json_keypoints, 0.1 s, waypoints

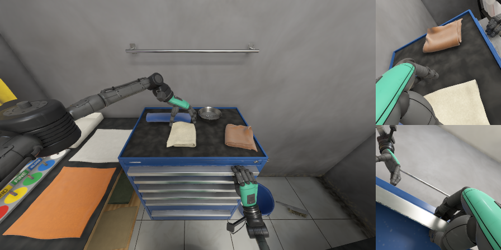R 423 -207 66, 98 22 -2, 2 1 100, 11, tips 15 36 123, 21 61 125, 4 62 125, -13 62 122, -28 61 109. L 586 24 220, -8 -2 -100, -25 97 0, 96, tips 15 11 123, 21 -104 125, 4 -104 125, -13 -105 122, -28 -103 103. Base. Head 0 36. Camera 103 0 579, 79 0 -61, 0 -100 0
{"right": {"points": [306.1, -233.3, 68.5, 423.0, -207.2, 51.1, 423.5, -207.0, 81.8], "thumb": [15.2, 35.8, 123.0], "index": [20.8, 61.3, 124.7], "middle": [4.0, 61.8, 125.0], "ring": [-12.5, 61.9, 121.7], "little": [-28.0, 60.9, 109.2]}, "left": {"points": [595.9, 26.3, 340.1, 572.1, 80.0, 220.4, 600.8, -32.4, 220.5], "thumb": [14.9, 10.7, 123.4], "index": [21.3, -104.1, 124.8], "middle": [3.8, -104.1, 125.4], "ring": [-12.7, -105.0, 121.5], "little": [-28.0, -103.3, 102.9]}, "base": [0.0, 0.0, 0.000], "head": [-0.001, 0.629]}

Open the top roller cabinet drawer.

{"right": {"points": [293.6, -232.5, 69.6, 410.5, -207.1, 56.0, 411.1, -207.0, 76.0], "thumb": [18.3, 58.5, 113.7], "index": [19.8, 48.1, 119.6], "middle": [3.9, 53.8, 121.6], "ring": [-12.2, 57.9, 120.4], "little": [-27.8, 57.9, 109.3]}, "left": {"points": [593.5, 25.7, 341.9, 570.0, 79.4, 222.2, 598.7, -33.0, 222.4], "index": [21.3, -104.1, 125.1], "middle": [3.9, -104.3, 125.4], "little": [-28.1, -103.4, 102.9]}, "head": [-0.003, 0.629]}
